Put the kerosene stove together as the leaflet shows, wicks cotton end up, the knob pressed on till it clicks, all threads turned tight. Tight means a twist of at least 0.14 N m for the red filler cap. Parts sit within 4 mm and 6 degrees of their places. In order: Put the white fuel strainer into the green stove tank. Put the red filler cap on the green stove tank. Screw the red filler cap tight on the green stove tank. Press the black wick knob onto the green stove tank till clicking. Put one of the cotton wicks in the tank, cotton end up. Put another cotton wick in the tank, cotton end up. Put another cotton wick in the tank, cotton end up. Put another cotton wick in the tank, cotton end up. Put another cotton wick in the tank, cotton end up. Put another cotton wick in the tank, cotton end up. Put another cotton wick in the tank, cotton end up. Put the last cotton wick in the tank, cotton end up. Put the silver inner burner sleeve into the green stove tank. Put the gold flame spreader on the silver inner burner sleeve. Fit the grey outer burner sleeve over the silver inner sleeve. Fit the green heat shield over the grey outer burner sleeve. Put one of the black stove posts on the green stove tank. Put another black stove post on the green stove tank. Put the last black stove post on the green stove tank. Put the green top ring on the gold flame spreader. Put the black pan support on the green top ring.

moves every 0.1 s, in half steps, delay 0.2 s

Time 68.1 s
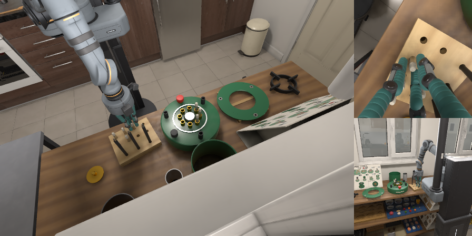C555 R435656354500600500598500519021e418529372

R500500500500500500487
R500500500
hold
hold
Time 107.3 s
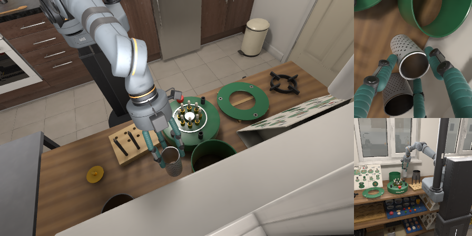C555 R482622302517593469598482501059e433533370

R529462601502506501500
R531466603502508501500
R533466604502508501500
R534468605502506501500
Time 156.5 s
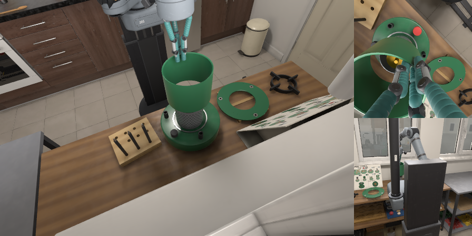C555 R493590376500600499471501596010e456501419

hold
R500500500498500499500
R500506497497500498500
R501516496496500499500
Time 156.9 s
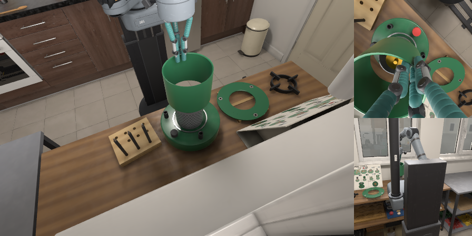C555 R494590376500600501471499596010e456502418

R502532497
R501546498
R500566500
R498582499e509534484
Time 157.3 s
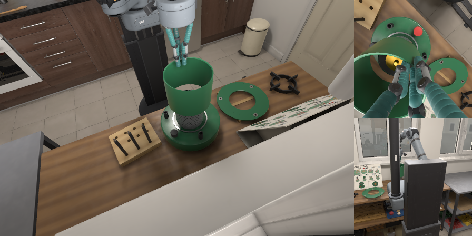C555 R494596375500600499471501596010e457503418

R500588500
R500586500
R500572500
R500556500
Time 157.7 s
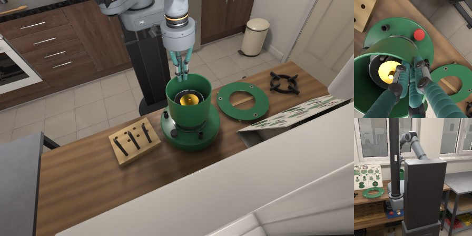C555 R494611375500600499471501596010e459509414

R500540500
R500528500
R501514498
hold
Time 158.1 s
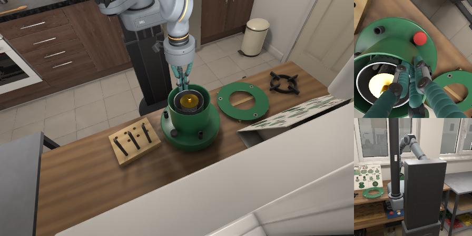C555 R494626375500600499471501596010e462515411

hold
R501504498498500499511
hold
hold
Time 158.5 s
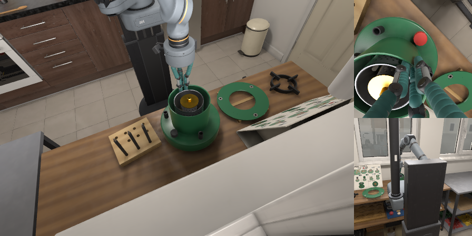C555 R494626375500600499472501596010e463516410

R500502500500500500500
hold
hold
R500482500
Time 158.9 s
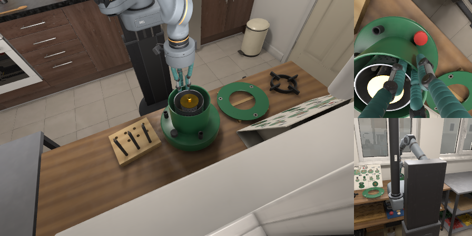C555 R494627375500600499472501596021e462517410

R500452500
R488440489500498500500
R467454468500496500500
R446476445500494500500
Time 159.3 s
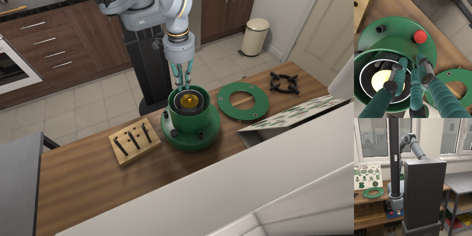C555 R494620375500600499471501596021e461514412

R434492431502492501500
R431500429502492501500
R431504429500492500500e465522459
R431504429499492502500e466526462
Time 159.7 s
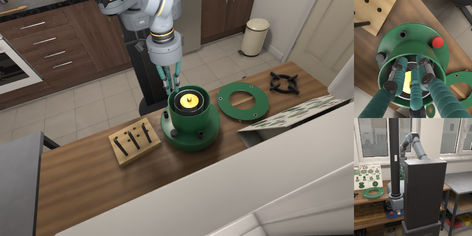C555 R482616363500600500466501594021e455512408

R428504429499492502500e467528461
R431504429499492502500
R432504430500492500500
R441510439500492500500
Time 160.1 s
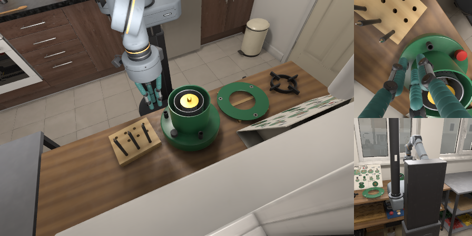C555 R467616348500600500461500592021e447518399

R458524456499494502500
R478526476497496500500
R494512491497498500500
hold
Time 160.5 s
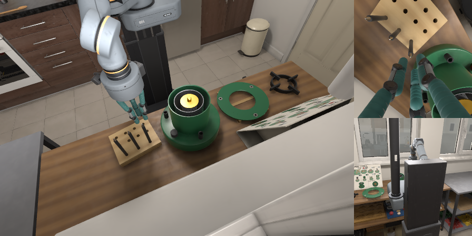C555 R456620336500600501456499590021e443524390

hold
hold
R500514500
R500530503
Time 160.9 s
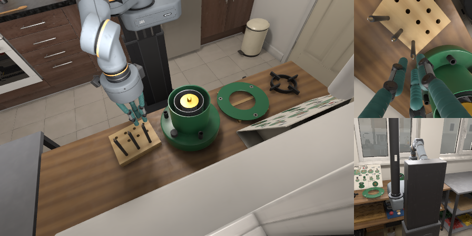C555 R455621336500600500455500590021e442525389

R502554501
R500572500
R501572498
R501558498
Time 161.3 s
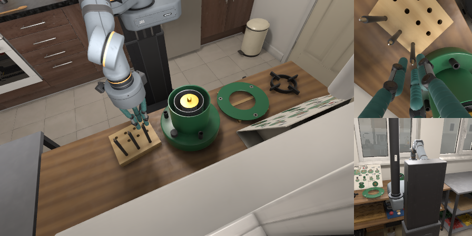C555 R455629336500600500456500590021e442528388

R500532500
R500510500
hold
hold
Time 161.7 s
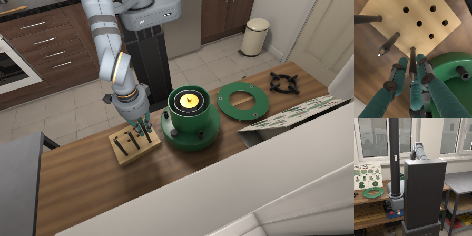C555 R455639336500600500456500590021e443535385

R500500500500500500487
hold
hold
hold
hold
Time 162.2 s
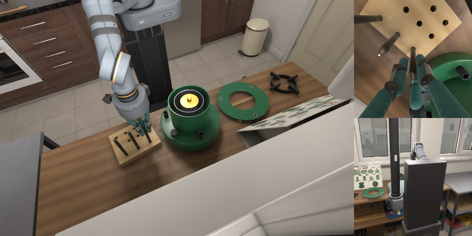C555 R455639336500600500456500590015e443535385

hold
R500482500
R500448500
R514432488500490500500
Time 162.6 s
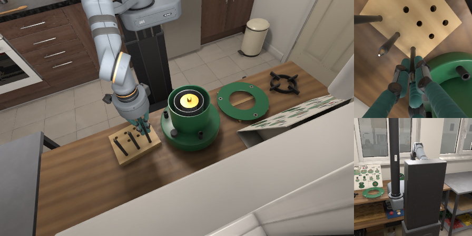C555 R455639336500600500456500590011e443535385

R539444467500476500500
R564464450500468503500
R580474452500464503500
R590474469499462502500
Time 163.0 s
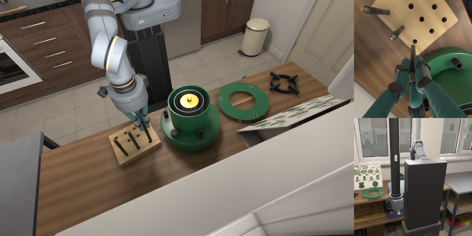C555 R459628333501600499448501586011e445531385

R593470489497464500500
R594470505497464500500
R594472515500464500500e560504510
R593474519500464500500e559504511
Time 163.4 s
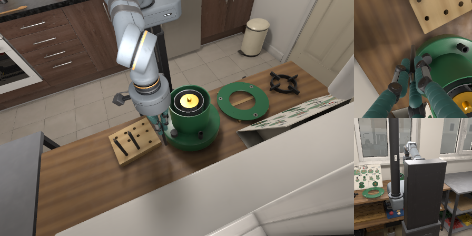C555 R477622326500600500427500569011e460536381

R594472525500464500500e563500512
R585474526500466500500e556498514
R575478523500470500500
R550486517500480500500
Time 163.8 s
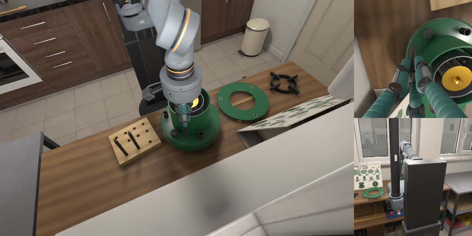C555 R497616330500600500411500546011e473536384

R522494507500490500500
R504498501501498498500
hold
hold
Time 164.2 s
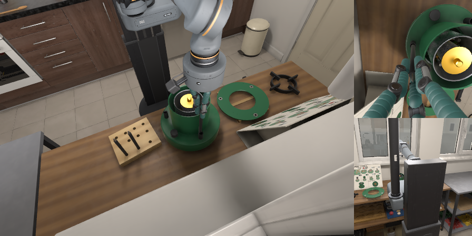C555 R509612334499600499405499531011e481536386

R502510501
R504522501
R503530500
R501534498
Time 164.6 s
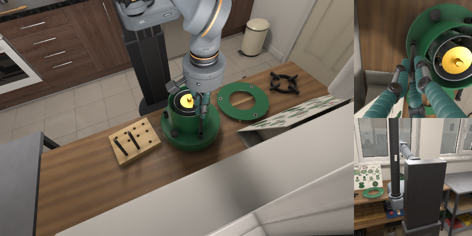C555 R509612333500600500405500532011e481537385

R500534500
R500532500
R500528500
R500522500
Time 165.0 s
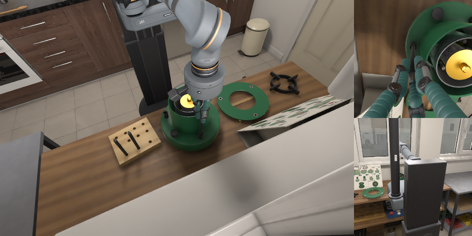C555 R509620334500600500405500532011e481540385

R500512500
hold
hold
R500502500500500500511
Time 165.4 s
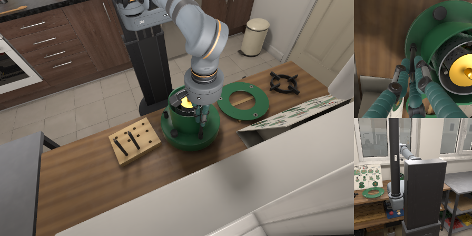C555 R509625334500600500405500532011e481542385

hold
hold
hold
R502500501
